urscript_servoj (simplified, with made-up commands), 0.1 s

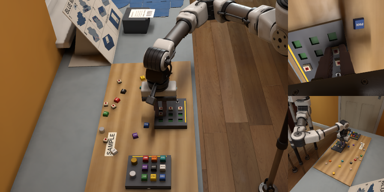R joints 60 82 -94 125 -99 91 -24, 633 20 44, 0 0 -100, 100 -1 0, 14. Torso joints 589. Base. Camera 570 855 885, 10 -73 -67, -99 -5 -9
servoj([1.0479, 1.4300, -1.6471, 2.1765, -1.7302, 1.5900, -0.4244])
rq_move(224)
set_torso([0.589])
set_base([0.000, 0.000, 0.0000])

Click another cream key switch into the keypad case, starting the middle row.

servoj([1.0475, 1.4297, -1.6487, 2.1747, -1.7309, 1.5888, -0.4254])
rq_move(188)
set_base([0.000, 0.000, -0.0001])
